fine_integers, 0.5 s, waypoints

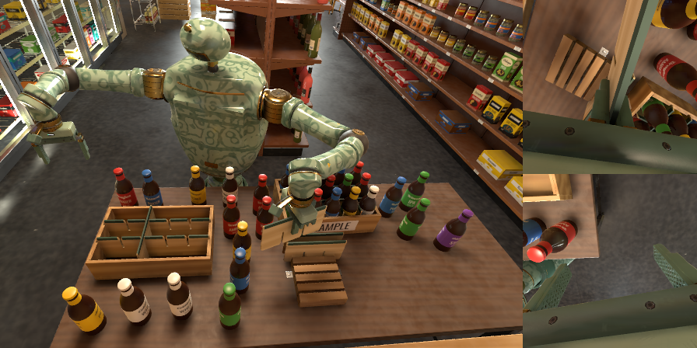R 444 -384 269, 0 1 -100, 50 -87 -1, 110. L 482 395 241, 0 1 -100, -77 -64 -1, 4. Base. Camera 1008 396 898, -73 -15 -66, -26 96 6
44444,-38379,26916,-30254,-8106,-44,11000,48220,39494,24114,-28356,13298,4,362,0,0,0

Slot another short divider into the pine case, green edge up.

44440,-38395,26913,-30245,-8103,-50,11000,49397,20524,26258,-30984,5217,52,0,-4,4,1
